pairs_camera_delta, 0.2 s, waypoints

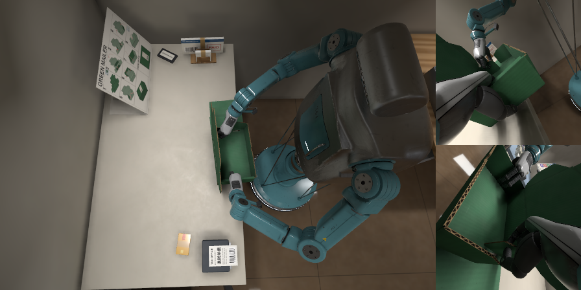R 13 -67 1261, -38 17 91, -37 87 -32, 0, tips 16 35 105, 19 52 108, 6 45 61. L 77 173 1211, -4 17 98, 14 98 -16, 6, tips 15 -37 123, 21 -58 124, 4 -60 124. Base. Camera 1218, 3 -32 -95

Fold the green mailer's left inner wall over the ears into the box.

R: position x=+0 y=-1 z=+1 rotation rx=+0.1 ry=+0.2 rz=-0.1 grip=+2 thumb thumb_x=+0 thumb_y=-3 thumb_z=+0 index index_x=-1 index_y=+4 index_z=+0 middle middle_x=+0 middle_y=+0 middle_z=+1 | L: position x=+0 y=+0 z=+4 rotation rx=-7.7 ry=+0.7 rz=-0.5 grip=-6 thumb thumb_x=+1 thumb_y=-5 thumb_z=-1 index index_x=+0 index_y=+4 index_z=-1 middle middle_x=+0 middle_y=+0 middle_z=+0 | base forward=+0 left=+0 turn_left=+0.0
